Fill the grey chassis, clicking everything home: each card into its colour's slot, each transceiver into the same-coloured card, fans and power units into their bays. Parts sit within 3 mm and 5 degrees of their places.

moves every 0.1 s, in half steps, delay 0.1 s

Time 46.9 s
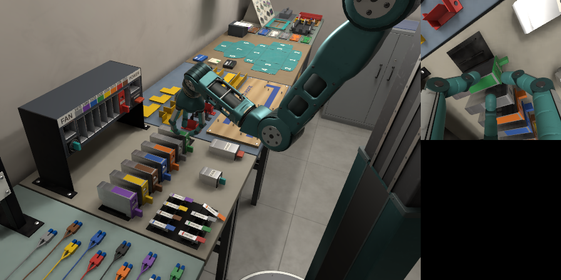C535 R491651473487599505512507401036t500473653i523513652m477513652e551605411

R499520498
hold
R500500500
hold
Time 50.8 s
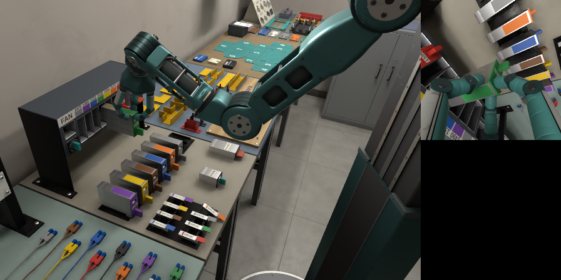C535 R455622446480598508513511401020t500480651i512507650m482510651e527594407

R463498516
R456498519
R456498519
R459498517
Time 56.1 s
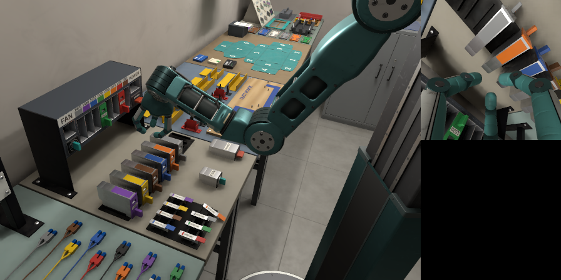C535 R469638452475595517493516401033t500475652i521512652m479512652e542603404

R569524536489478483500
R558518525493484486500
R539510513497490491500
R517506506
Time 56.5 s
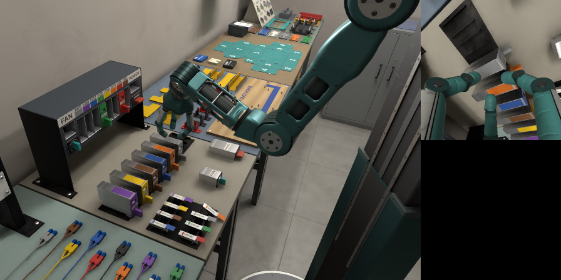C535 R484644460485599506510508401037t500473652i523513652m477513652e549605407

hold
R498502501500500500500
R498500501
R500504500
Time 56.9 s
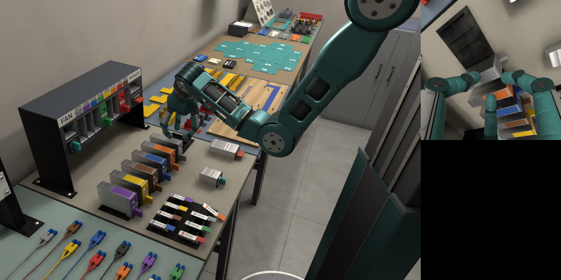C535 R486645460487599505512507401037t500473652i523513652m477513652e550606407

R500512500
R500526500
R500536500
R500540500
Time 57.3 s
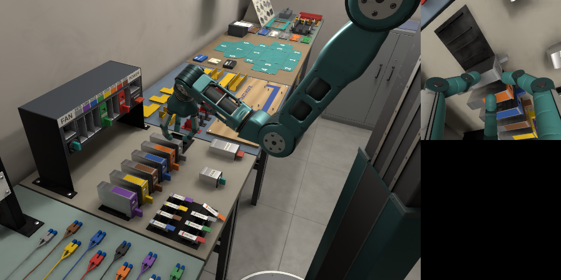C535 R486647460487599505512507401037t500473652i523513652m477513652e551606407

R500538500
R500526500
R502512499
hold
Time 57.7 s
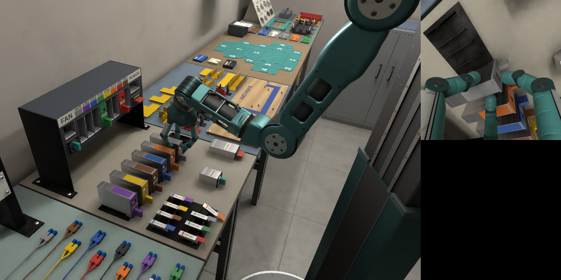C535 R486655460487599505512507401037t500473652i523513652m477513652e552606406

R500500500
hold
Rt500505500i496498500m504498500
hold
Rt500505500m504498500
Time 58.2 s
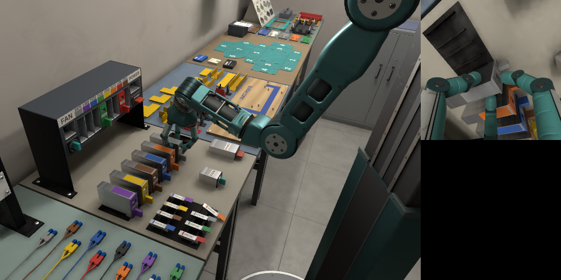C535 R486655460487599505512507401033t500476652i521512652m478512652e552606406

Rt500505500i496498500m504497500
Rt500499500m501500500
Ri496498500
Rt500499499i496498500
Rt500507497i494497497m508495496
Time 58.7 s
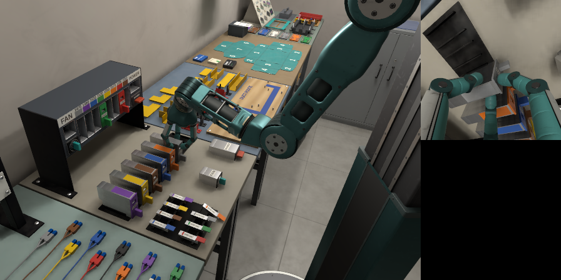C535 R486655460487599505512507401028t500477653i517510652m480512653e552606406

Rt500516494i485491491m518489491
Rt500518493i481489488m522487488
R500486500t500519492i479488487m524486486
R500460500t500518491i480489487
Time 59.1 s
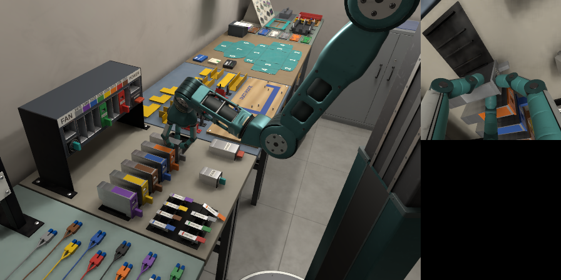C535 R486655460487599505512507401022t500480652i514508651m482511652e552606406

R500432500t500519490m524486485
R499410498i480489487m525486485
R491408486t500522488i477487484m528484482
R474418465t500524487i475486482m530483479
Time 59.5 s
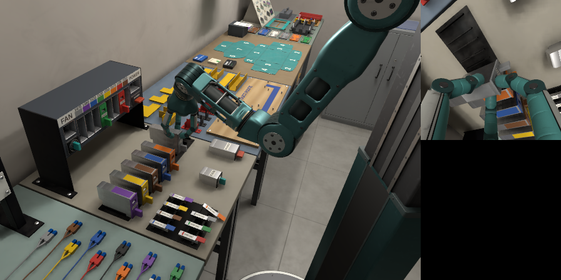C535 R486643460487599506512507401022t500480652i514508651m482511652e550605407

R458438443501498502500t500525485i473485480m532482477
R447460426501498504500
R442474417501500504500t500525486i474485481
R441478415501500504500
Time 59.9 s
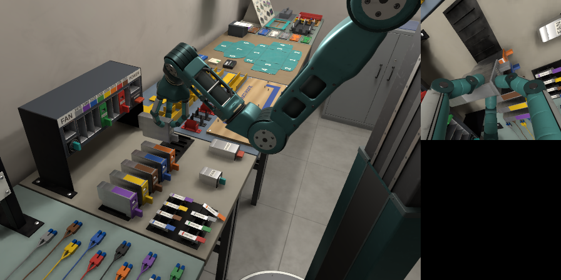C535 R478629450485599506513508401021t500480652i513508650m482510652e543603406

R442478417501500504500
R442478417501498504500
R438478425500498504500
R431480436500500504500
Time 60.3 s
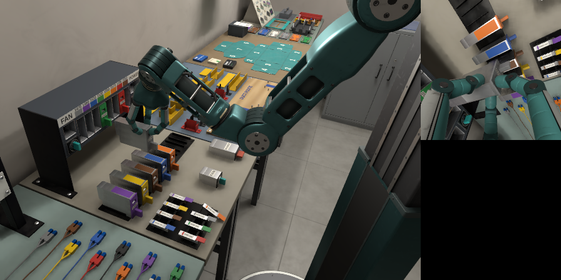C535 R465625432483598508513510401021t500480652i513508650m482510652e535600400

R431484457
R439492486501500502500
R459496505
R481498507
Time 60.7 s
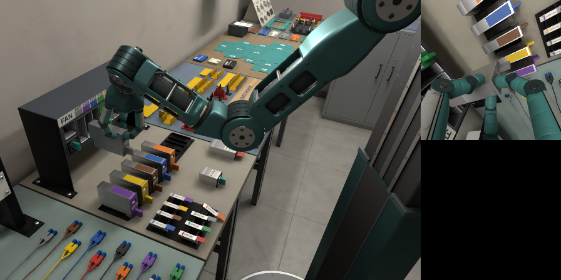C535 R451622423482598508512510401021t500480652i513508650m482510652e524594396

R497498503i474486482m532482477
hold
hold
R485500506501498502500
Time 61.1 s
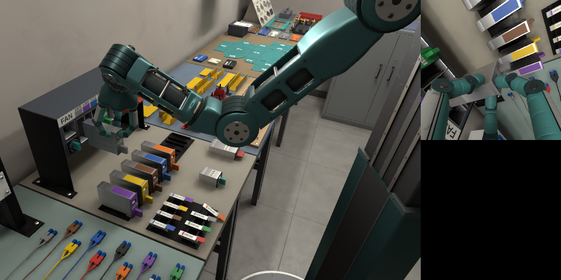C535 R449622424481598508512510401021t500480652i513508650m482510652e523593397

R471500513
R467498514t500525485i474486482
R469498514i474487483m532482477
R463498516i474487483m532482477
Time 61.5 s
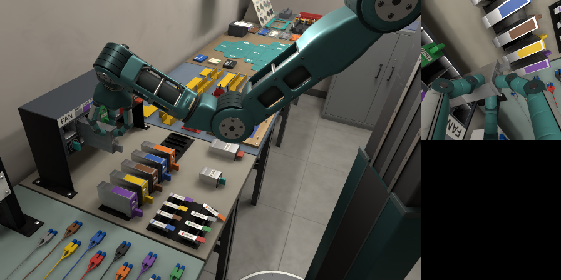C535 R444622426481598508513510401021t500480652i513508650m482510652e519590398

R456498519i474487483m533482477
R454498519i474487483
R458498518i474487483
R474498510i474487483
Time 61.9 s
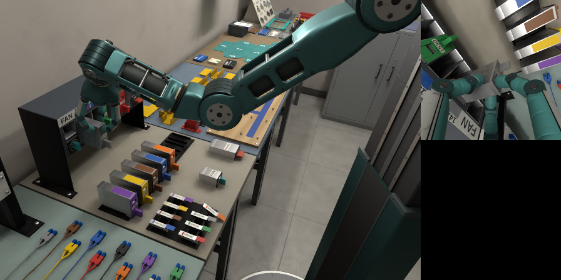C535 R436622430481598508513510401021t500480651i513508650m482510652e513583400

Ri474487483
R502498499t500526485i474487483
Ri474487483
Rt500520490i480490488m526486484
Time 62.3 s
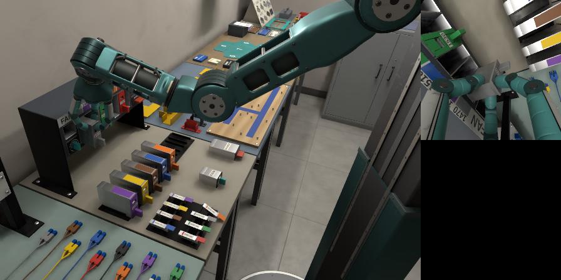C535 R432622431481598508513510401021t500481651i513508650m482510652e510580401

R500500500t500507497i493496497m509495496
Rt500499500i501500500m499500500
Rt500499500
Rt500499500i501501500m499501500
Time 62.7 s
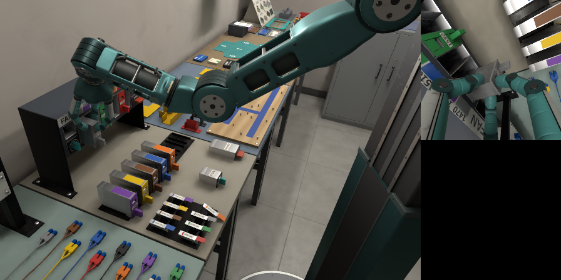C535 R432622431480598508513511401024t500479652i514508651m481511653e510580401

Rt500499499i502501499m499501499
Rt500495499i507504500m496502499
Rt500491500i509505501m494503500
Rt500493501i508505502
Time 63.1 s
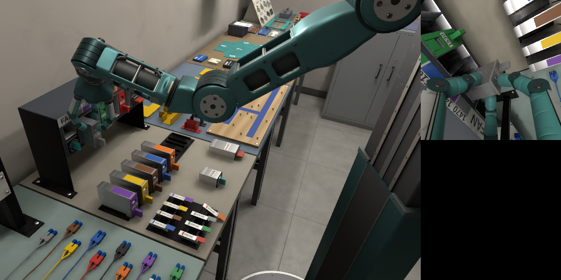C535 R432622431480598508513511401033t500474651i519511651m478513652e510580401

Rt500497501
R504500499i503502501
R526500490
R548502480
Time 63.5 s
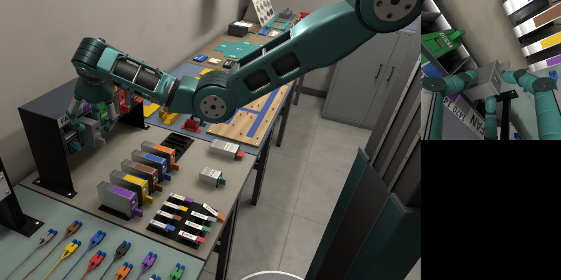C535 R433622431480598508513511401044t500469653i525515652m474515652e510581401

R566508476503504501500
R568514477504510505500
R552530491505520509500
R529544504507526514500
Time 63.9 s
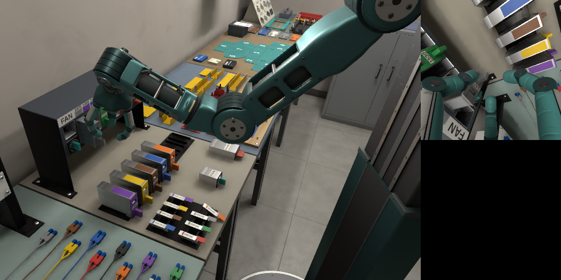C535 R446624426478597511508513401044t500469653i526515652m474515652e521591397

R517550511507530514500
R513548512507528514500
R502534512506522511500
R491522510505512507500
